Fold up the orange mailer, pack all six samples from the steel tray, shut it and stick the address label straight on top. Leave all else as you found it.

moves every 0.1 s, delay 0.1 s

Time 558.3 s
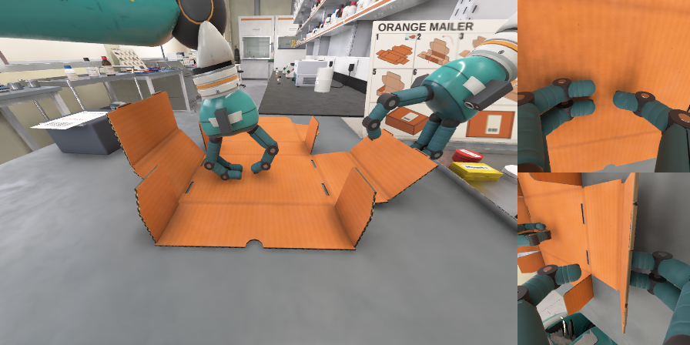C535 R553533312434575502575566498045t500468629i512531631m488531631e631469250 L500548313524597500597476498017t500518629i512484630m488484630e418484282 E500534

R491503501500500504500 Lm500496504
R487485501i500499500
R480470501e497484506
R474467501e494483510
R469471501e491488513 Lm500496504
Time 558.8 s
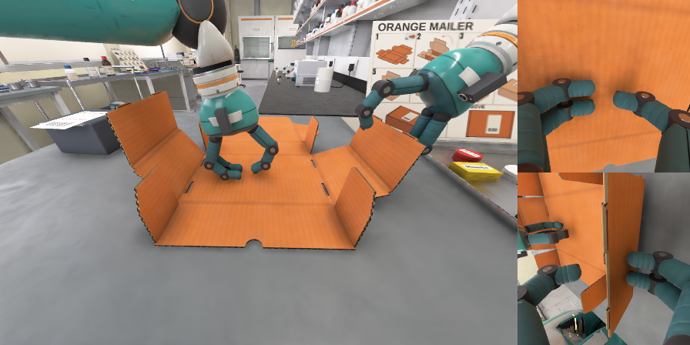C535 R546526312431572502572569498046t500468629i512531631m488531631e629465253 L500547313523597500597477498018t500518629i512484630m488484630e418484282 E500534

R464477501e488492516
R461485502e485496519 Li500497503m500496505
R459493502e482499521
R460500502i500498499e481502521 Lm500495505
R463506502500500501500e481504520
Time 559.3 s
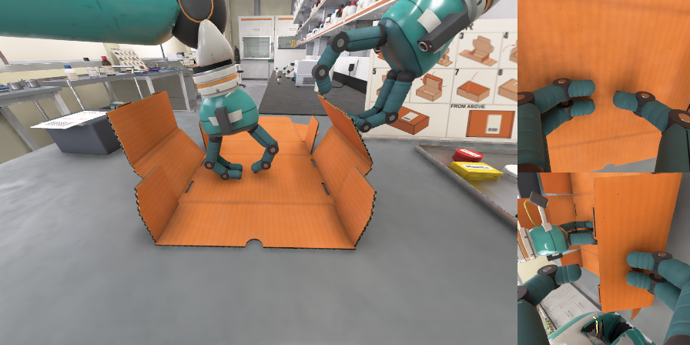C535 R525517313431572501572569498045t500468629i512530631m488531631e620463264 L500547313524597500597476498018t500518629i512484631m488484630e418484282 E500534

R474509502i500499500m500499500 Li500496502
R489504501i500501500
R507496501500501496500
R525488501500500489500
R538486500500500483500 L498499497
